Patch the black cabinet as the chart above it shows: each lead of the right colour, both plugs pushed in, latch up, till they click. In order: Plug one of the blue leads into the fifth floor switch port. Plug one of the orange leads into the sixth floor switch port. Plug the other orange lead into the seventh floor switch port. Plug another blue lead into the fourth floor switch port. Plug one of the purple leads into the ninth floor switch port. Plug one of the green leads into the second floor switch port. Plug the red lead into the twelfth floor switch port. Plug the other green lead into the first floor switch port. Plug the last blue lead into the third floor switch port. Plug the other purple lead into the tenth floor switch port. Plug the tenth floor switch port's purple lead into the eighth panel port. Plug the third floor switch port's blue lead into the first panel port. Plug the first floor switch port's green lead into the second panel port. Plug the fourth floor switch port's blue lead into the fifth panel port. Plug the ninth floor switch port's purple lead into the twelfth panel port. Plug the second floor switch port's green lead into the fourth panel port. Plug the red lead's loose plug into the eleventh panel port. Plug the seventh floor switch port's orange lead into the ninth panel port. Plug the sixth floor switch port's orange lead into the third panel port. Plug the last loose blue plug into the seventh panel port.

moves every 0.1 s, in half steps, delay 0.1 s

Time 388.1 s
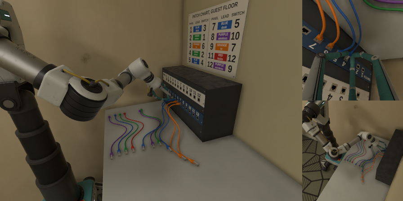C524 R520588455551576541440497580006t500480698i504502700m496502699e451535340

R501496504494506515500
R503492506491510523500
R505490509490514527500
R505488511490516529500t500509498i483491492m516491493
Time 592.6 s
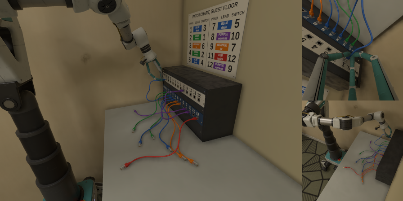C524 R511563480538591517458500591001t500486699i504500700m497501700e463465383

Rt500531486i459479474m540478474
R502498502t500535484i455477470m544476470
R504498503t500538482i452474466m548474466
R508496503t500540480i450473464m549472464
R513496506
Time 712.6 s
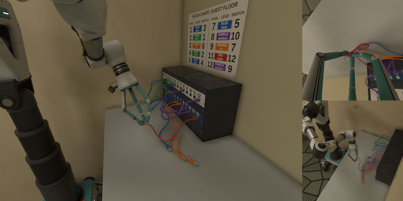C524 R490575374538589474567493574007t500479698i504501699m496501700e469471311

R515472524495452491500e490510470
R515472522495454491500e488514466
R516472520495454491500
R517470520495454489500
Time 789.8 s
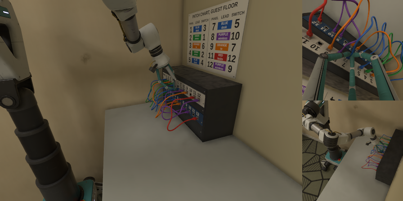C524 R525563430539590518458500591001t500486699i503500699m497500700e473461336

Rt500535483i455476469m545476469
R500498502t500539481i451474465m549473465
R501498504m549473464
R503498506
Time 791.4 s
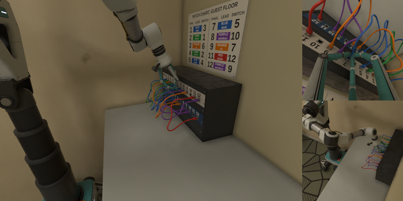C524 R527564431537591518458500591000t500487698i503501699m498501699e473462339

R506496503
R500496502
R498496502
R496496501
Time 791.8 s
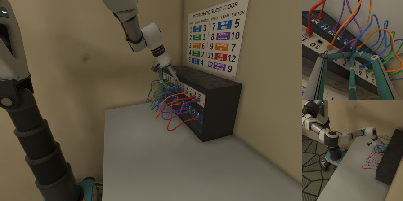C524 R527564431538591518458500591000t500487698i503500699m497501699e473462338

R496496501
R496496501
hold
hold
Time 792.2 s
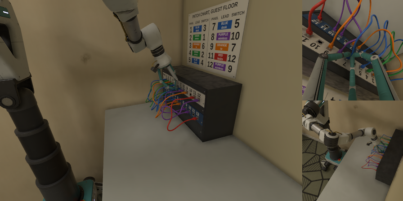C524 R527564431538591518458500591000t500487698i503500699m497501699e473462337

Rt500487499i502503500m497503500
Rt500489498
Rt500489498
Rt500489501m500501500
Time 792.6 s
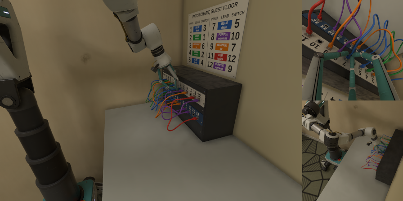C524 R527563431539590518458500591012t500476696i506503699m494503700e473462337

Rt500494503
Rt500498503
Rt500501502
Rt500502502
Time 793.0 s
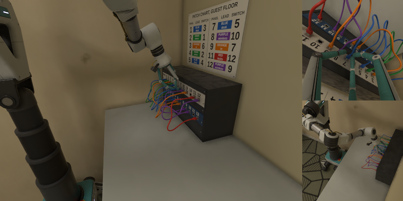C524 R527563431539590518458500591016t500471699i506503699m494503700e473462337

Rt500502502
hold
Rt500500499
Rt500499498
Rt500498499
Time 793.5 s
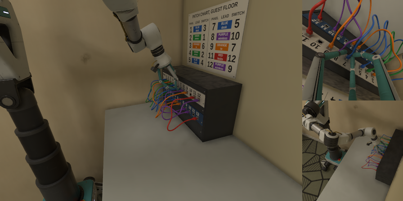C524 R527563431539590518458500591014t500473701i506503699m494503700e473462337

hold
R490488501t500506500i514508500m487508500
R478472497t500501500i519511500m482511500e497476490
R460454495500502498500t500493500i520512500m480512500
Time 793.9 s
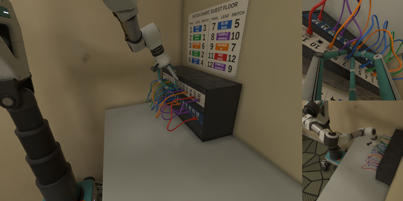C524 R526562431539590518457500590031t500475699i518510699m483510700e473461337

R441444488500504498500t500485500i516510500m483510500
R420444479501510496500t500484500i515509500m485509500
R401450469503516494500t500484500i515508500m485508500
R388456461503520490500t500488500i511506500m490506500e490472454
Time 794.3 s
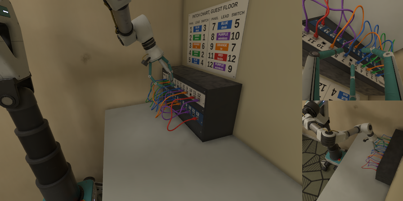C524 R514553428542589517462500592077t500455700i539522700m461523700e472454331

R381460456504522488500t500494500
R379460456504522488500
R379460456501524490500
R381460456501524490500e494478497
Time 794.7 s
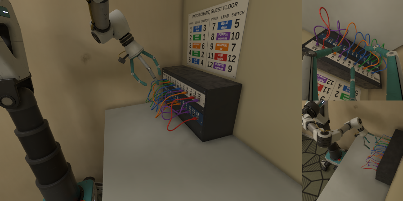C524 R497547420549586514472500596089t500449700i544525699m456526700e471452326

R380460458502524488500e496476512
R396466464501520490500
R426476476501514492500
R453486490e505518505
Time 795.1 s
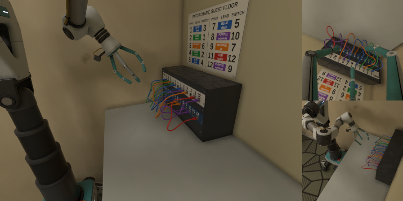C524 R478540412556582508486499599089t500449700i544526699m456526700e470448328

R464492501e515596490
R472492496498504498500
R483494488498506498500
Re502610472
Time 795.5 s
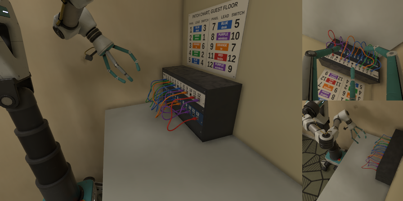C524 R473539411557582507488500599089t500449700i544526699m456526700e472458328

Re501600474
hold
hold
hold
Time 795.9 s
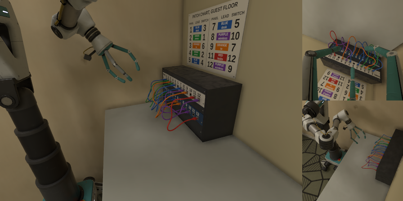C524 R473539410558581506489500599089t500449700i544526699m456526700e472459327

hold
hold
hold
hold
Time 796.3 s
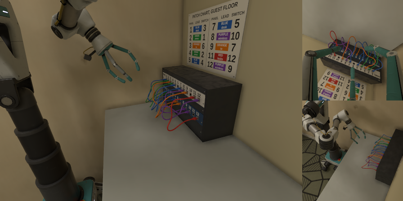C524 R473539410558581506489500599089t500449700i544526699m456526700e472459327

hold
hold
hold
hold
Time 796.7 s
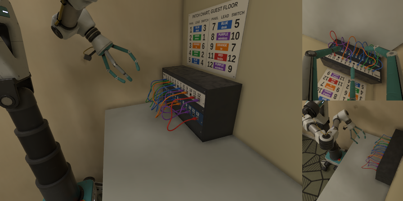C524 R473539410558581506489500599089t500449700i544526699m456526700e472459327

done
